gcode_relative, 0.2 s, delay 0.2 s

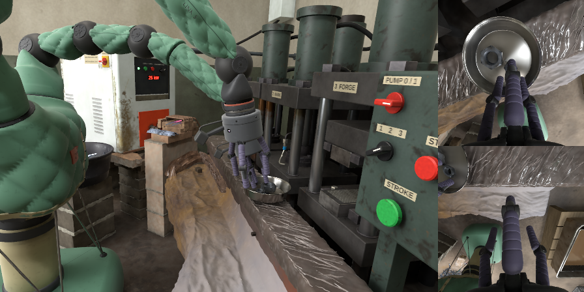R 625 -328 309, 21 1 -98, 52 -85 10, 70. L 713 -155 222, 31 -14 -94, 6 -98 17, 35. Camera 432 -886 529, 20 95 -26, 98 -20 4

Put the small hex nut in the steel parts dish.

T2 G91 G1 X-30.9 Y14.9 Z19.6 A0.0 B0.0 C0.0 S69.7
